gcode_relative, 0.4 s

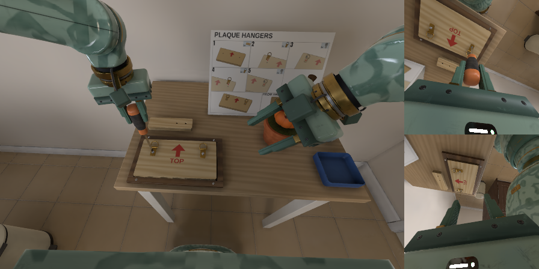R 347 -114 235, 5 59 -80, -93 -27 -25, 56. L 427 176 196, 1 0 -100, -19 98 0, 29. Base. Head 1 54. Camera 140 1 516, 59 1 -80, 2 -100 0

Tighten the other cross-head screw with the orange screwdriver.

T2 G91 G1 X-1.8 Y-0.4 Z0.2 A0.0 B-0.4 C22.3 S0.3
